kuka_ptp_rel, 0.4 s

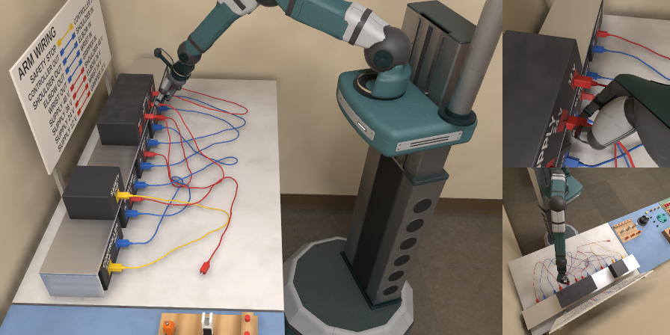R joints 41 66 74 14 93, 617 -435 939, 69 20 -70, -34 -76 -56, 3, tips 15 33 124, 16 57 126, 7 45 63. Torso joints 795. Base. Camera 696 918 1814, -22 -72 -66, -96 28 1

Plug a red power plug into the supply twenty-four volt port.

PTP_REL {A1 -0.37, A2 0.42, A3 -1.08, A4 0.68, A5 0.31}
GRIP(0.0)
